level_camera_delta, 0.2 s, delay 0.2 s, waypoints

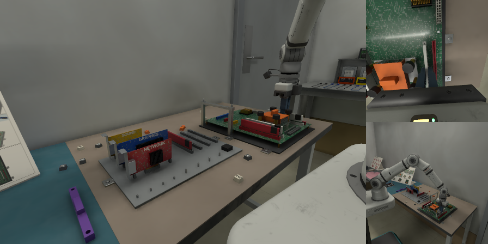R 394 214 713, 0 100 -1, 78 0 63, 6. Base. Camera 268, -1 32 95, 100 3 0

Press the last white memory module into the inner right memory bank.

R500516500501500501494 B501500500
